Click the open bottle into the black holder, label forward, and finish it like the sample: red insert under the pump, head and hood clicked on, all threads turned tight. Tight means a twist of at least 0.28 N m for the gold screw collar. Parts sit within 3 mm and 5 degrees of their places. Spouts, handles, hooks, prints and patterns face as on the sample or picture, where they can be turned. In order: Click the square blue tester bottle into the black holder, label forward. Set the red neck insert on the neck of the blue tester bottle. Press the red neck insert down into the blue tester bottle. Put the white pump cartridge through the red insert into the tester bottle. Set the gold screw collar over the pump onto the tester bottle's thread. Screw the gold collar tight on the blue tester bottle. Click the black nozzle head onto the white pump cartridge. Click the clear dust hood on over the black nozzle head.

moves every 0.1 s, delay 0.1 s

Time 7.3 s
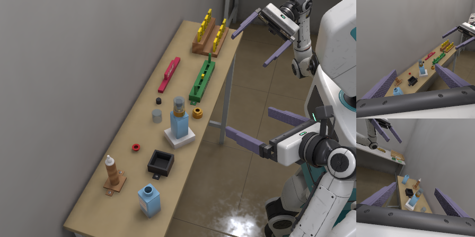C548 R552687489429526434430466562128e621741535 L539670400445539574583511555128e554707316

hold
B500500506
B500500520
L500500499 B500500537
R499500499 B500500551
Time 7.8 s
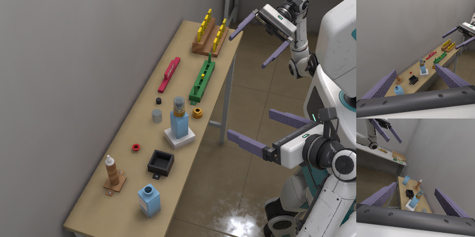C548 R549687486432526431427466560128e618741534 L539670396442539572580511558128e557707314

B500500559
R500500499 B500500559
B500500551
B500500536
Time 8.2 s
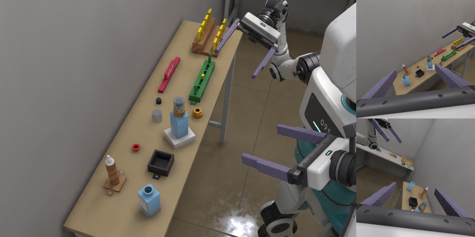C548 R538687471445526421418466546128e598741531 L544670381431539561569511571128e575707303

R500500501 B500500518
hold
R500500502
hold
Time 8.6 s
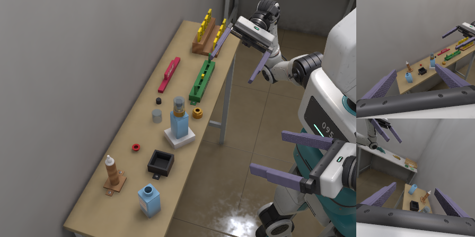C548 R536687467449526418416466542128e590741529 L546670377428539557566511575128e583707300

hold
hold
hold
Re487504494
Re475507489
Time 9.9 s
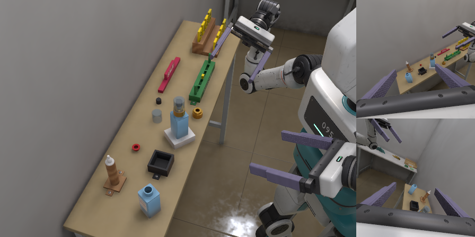C548 R535687467449526418416466542128e565744516 L546670377428539557566511575128e583707300

R484505491504504496460e502495507
R475510484507506494500e503490513
R467514478508508491475
R463519472509510489500
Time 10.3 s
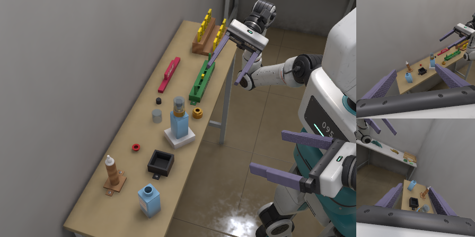C548 R527690462446536424416469545088e566741519 L546670377428539557566511575128e583707300

R464521469510510489500
R471521471509509491500
R476519474507508492500
R480517476506506492500
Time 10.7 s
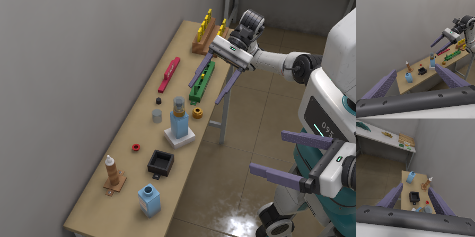C548 R511700448444557440419476553084e563721533 L546670377428539557566511575128e583707300

R483515480505505493500e492452515
R486513484504505495500e485469501
R488511485503504495500e475492487
R488511484503504495500e467505475
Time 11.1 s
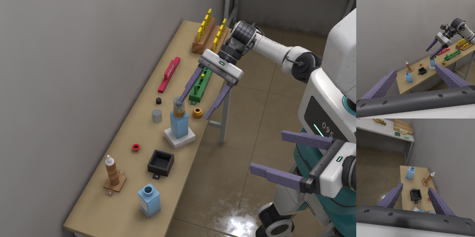C548 R505706440446566449421480558084e556707533 L546670377428539557566511575128e583707300

R484515479504505493500
R479522470507506490500e453505452
R475527464509507487500e453501443
R474528463509508487500e461497443
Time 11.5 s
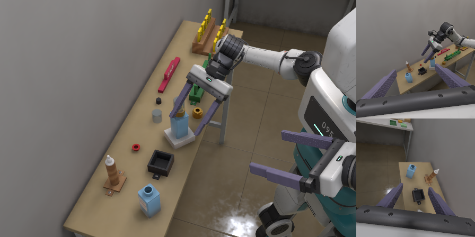C548 R496715428453579460424486563084e537709513 L546670377428539557566511575128e583707300

R475528464509508487500e469494445
R475527464508508487500e475491446
R475527463507507486500e480484450
R474527463507507486500e485481453
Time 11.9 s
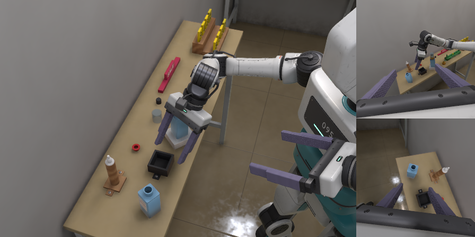C548 R485727412467591476429493570084e525704490 L546670377428539557566511575128e583707300

R475526465506506487500
R478524468505505488500
R483519474504505490500
R488513481502503493500
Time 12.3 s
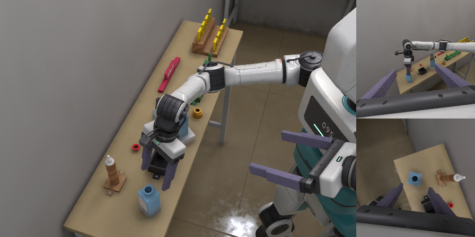C548 R476737399484598488435498576084e522698467 L546670377428539557566511575128e583707300

R493508489501502496500
R496504496
hold
hold
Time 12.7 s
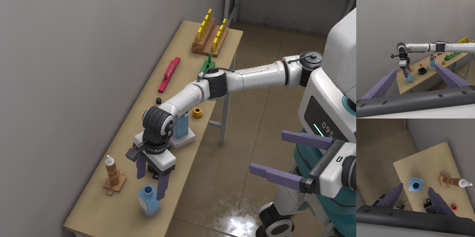C548 R474739396487599490436500577084e522697462 L546670377428539557566511575128e583707300

R500500500
R500503499
R499509498
R498517498
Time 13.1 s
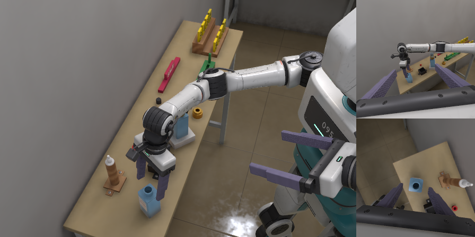C548 R474740396487599489436500577084e522698462 L546670377428539558566511575128e583707300

R497522498
R496524498
R496524498
R497521497499500501500
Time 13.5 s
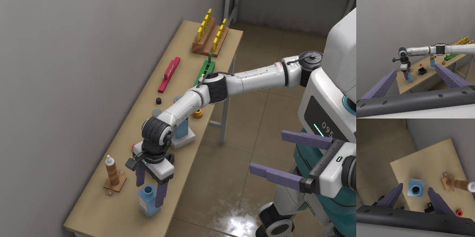C548 R472750395487599489436500577084e522701462 L546670377428539557566511575128e583707300

R498517498
R498511500
R499505500
hold
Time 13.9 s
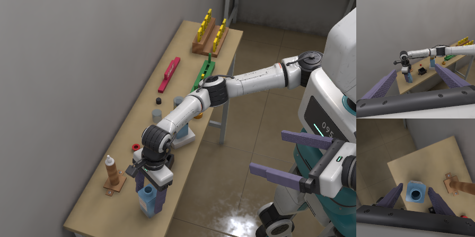C548 R471756394486598488436500577084e523705462 L546670377428539557566511575128e583707300

hold
R500499500500500500460
R500500500500500500460
R500500500500500500460
hold
R500500500500500500469
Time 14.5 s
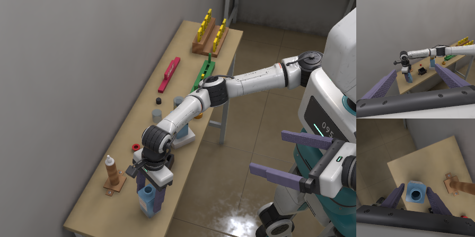C548 R471756394486598488436500577062e523705462 L546670377428539558566511575128e583707300

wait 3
R500500500500500500492
hold
hold
R500492502500498500500
R501484505500493500500
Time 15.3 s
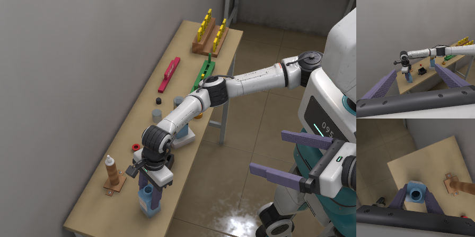C548 R471756394486598488436500577049e523705462 L546670377428539558566511575128e583707300

R503480513500480500500
R505481521500467500500
R505485527500461499500
R506490528500459499500
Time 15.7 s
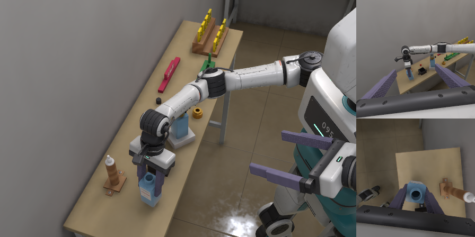C548 R473748401491598484413500549049e522702468 L546670377428539558566511575128e583707300

R507492528500458500500
R507492528500457500500
R507493529501457500500
R506494530501458500500
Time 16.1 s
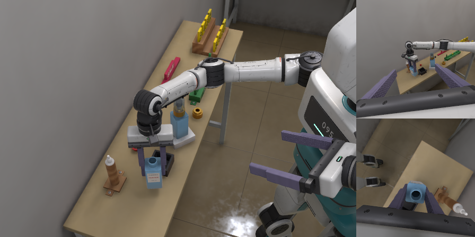C548 R476744415504598482402500479049e522699480 L546670377428539558566511575128e583707300

R506495530500458500500
R507497530500457500500e501491513
R507500530500457500500e501485514
R505501529500459500500e502483514
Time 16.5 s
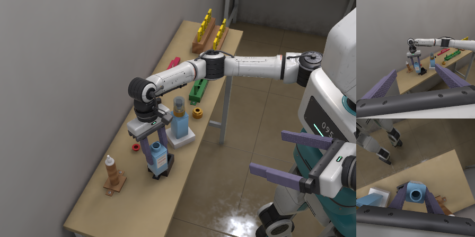C548 R479743428514598488435500424049e523695486 L546670377428539558566511575128e583707300

R504503524500467500500e502489511
R503504518501476500500e501495506
R502502509501487500500
hold
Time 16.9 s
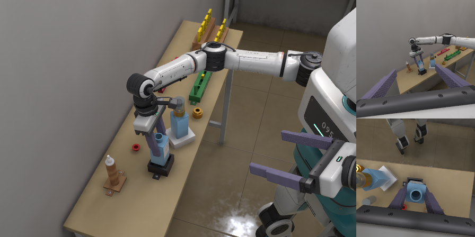C548 R480744436517598494467500406049e523692490 L546670377428539557566511575128e583707300

hold
hold
R500505500
R500512501
R500517501
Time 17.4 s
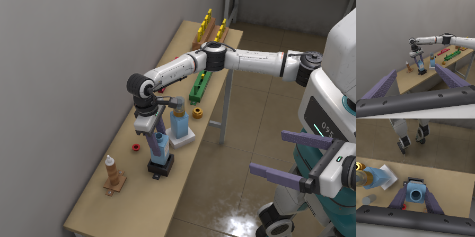C548 R481745436517598494467500406049e524692490 L546670377428539557566511575128e583707300

R500520500
R500520500
R500518500
R500516500
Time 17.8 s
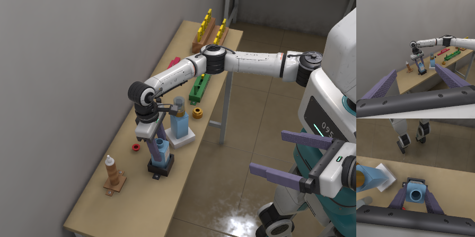C548 R481754437517598494467500406049e524697491 L546670377428539558566511575128e583707300

R500516500
R500521500501500499500
R500526500
hold
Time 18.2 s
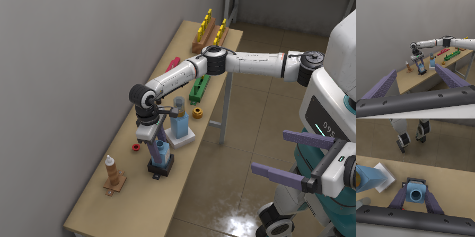C548 R481755436517598494467500406049e524697490 L547669377428539558566512575128e583707300

R500524501
R500516500500500499500
R500508500
R500507500
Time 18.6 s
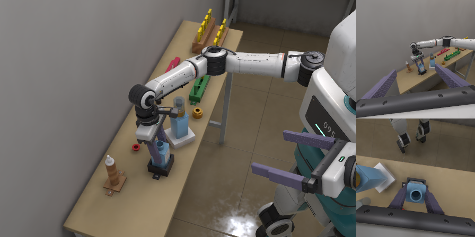C548 R481755436517598494467500406049e524697490 L547670377428539557566512575128e583707300

R500506500
hold
hold
R500503500500500500520
R500501500
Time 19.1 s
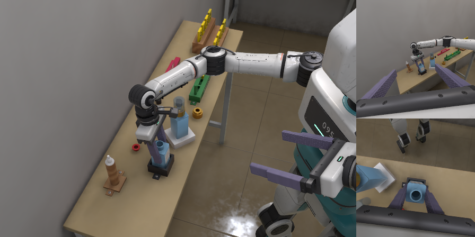C548 R481755436517598494467500406049e524697490 L546670377428539557566511575128e583707300

R500500500
hold
hold
hold
hold
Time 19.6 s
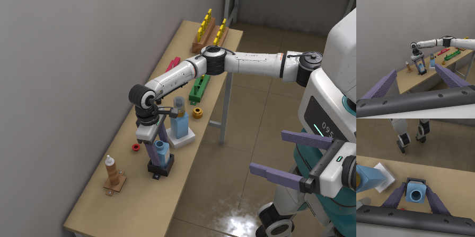C548 R481755437517598494467500406069e524697491 L546670377428539558566511575128e583707300

R498492500
R497483501
R495472501
R494465503
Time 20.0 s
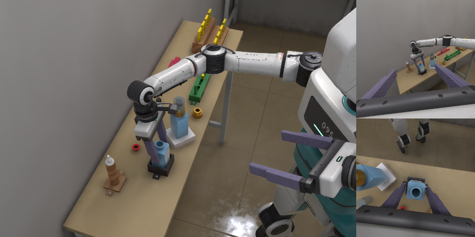C548 R480750437517598494466500406069e524695490 L546670377428539558566511575128e583707300

R497462507499504498500e500475499
R501463512498511495500e501472504
R505466520497519493500e506477516
R508472526495526490500e510484527
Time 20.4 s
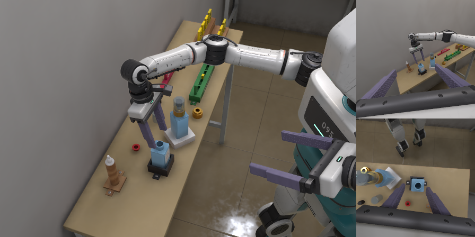C548 R479733441521597490456500410069e524685490 L546670377428539557566511575128e583707300

R505483526492530489500e512494532
R499496523490532490500
R493511519488533490500
R486522516486534491500
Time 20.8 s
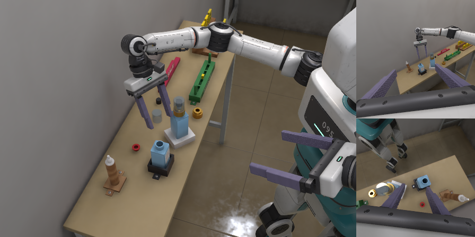C548 R480728451525591467420500439069e529682503 L546670377428539558566511575128e583707300

R480532514486535493500
R476537512485535496500
R474540511485534498500
R473540511485533500500
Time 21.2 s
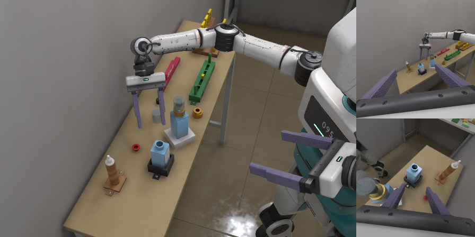C548 R471742457507578438401500488069e537693517 L546670377428539558566511575128e583707300

R475536510487530501500
R479531510489526502500
R484523508492519503500
R490515506495512503500
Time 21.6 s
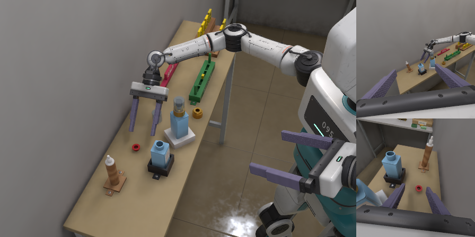C548 R460758462475565428406501533069e549702529 L546670377428539558566511575128e583707300

R495507502498506501500
hold
hold
R500500500
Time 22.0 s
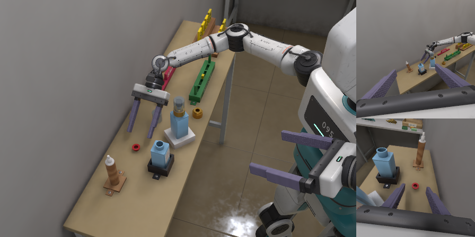C548 R459760463471563428407500538069e550703530 L546670377428539558566511575128e583707300

R500501499500500501487
R498505495
R496509490
R494513485
R493515483
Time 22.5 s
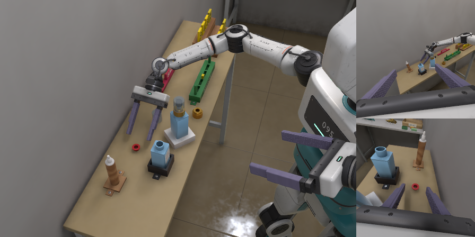C548 R458762461470563428407500538063e549704529 L546670377428539557566511575128e583707300

R494514485
R495510489500500500500
R498505494
R499502498
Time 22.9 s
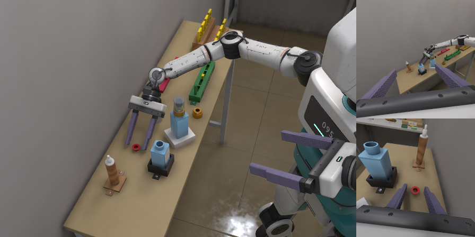C548 R456767454471563428407500538056e545707524 L546670377428539557566511575128e583707300

hold
hold
R500499500500500500470
hold
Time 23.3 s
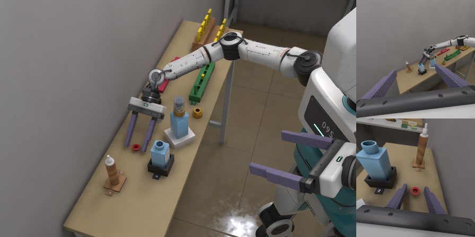C548 R455768454471563428407500538056e545707524 L546670377428539557566511575128e583707300

hold
hold
hold
hold
